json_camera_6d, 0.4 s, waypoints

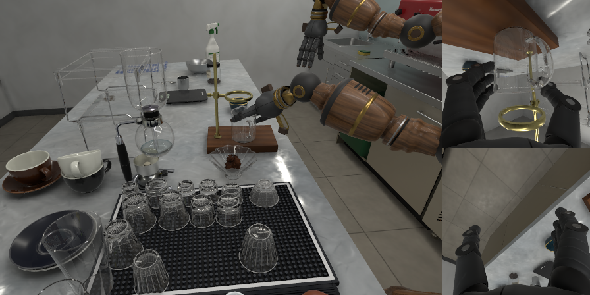R 364 -350 1100, 3 87 50, -65 40 -65, 126, tips 0 -75 145, 23 74 147, 0 74 147, -23 74 147. L 79 -99 881, -57 23 79, -75 25 -62, 75, tips 0 47 145, 23 -44 147, 0 -45 147, -23 -42 147. Camera 468, -3 -87 -50
{"right": {"position": [0.364, -0.350, 1.100], "rotation": [0.763, 0.304, -0.570, -0.646, 0.395, -0.653], "gripper": 0.126, "thumb": [0.000, -0.075, 0.145], "index": [0.023, 0.074, 0.147], "middle": [0.000, 0.074, 0.147], "ring": [-0.023, 0.074, 0.147]}, "left": {"position": [0.079, -0.099, 0.881], "rotation": [0.334, 0.942, -0.029, -0.748, 0.247, -0.616], "gripper": 0.075, "thumb": [0.000, 0.047, 0.145], "index": [0.023, -0.044, 0.147], "middle": [0.000, -0.045, 0.147], "ring": [-0.023, -0.042, 0.147]}}

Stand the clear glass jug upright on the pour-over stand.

{"right": {"position": [0.364, -0.350, 1.100], "rotation": [0.763, 0.304, -0.571, -0.646, 0.395, -0.653], "gripper": 0.126, "thumb": [0.000, -0.075, 0.145], "index": [0.023, 0.074, 0.147], "middle": [0.000, 0.074, 0.147], "ring": [-0.023, 0.074, 0.147]}, "left": {"position": [0.064, -0.101, 0.894], "rotation": [0.334, 0.942, -0.025, -0.746, 0.248, -0.618], "gripper": 0.060, "thumb": [0.000, 0.031, 0.143], "index": [0.023, -0.034, 0.146], "middle": [0.000, -0.035, 0.146], "ring": [-0.023, -0.032, 0.146]}}
